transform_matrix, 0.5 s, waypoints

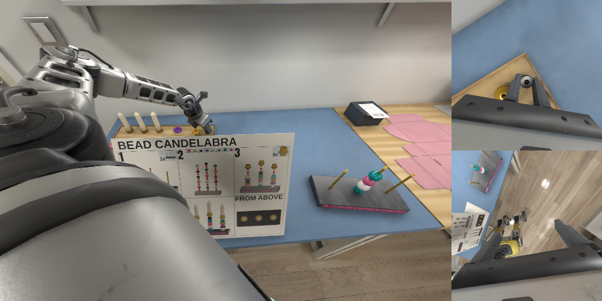R 346 -312 523, 0 0 -100, 0 -100 0, 110. L 452 517 33, 42 1 -91, 1 -100 -1, 24. Base. Head 44 48. Camera 97 55 517, 48 47 -74, 70 -72 0
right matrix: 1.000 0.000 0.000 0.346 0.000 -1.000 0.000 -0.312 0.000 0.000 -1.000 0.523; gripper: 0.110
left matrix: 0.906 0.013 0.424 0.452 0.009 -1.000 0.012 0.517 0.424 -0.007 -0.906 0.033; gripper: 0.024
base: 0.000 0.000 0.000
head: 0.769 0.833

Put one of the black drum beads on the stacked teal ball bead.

left matrix: 0.907 -0.001 0.422 0.457 -0.003 -1.000 0.004 0.501 0.422 -0.005 -0.907 0.077; gripper: 0.014
head: 0.767 0.832
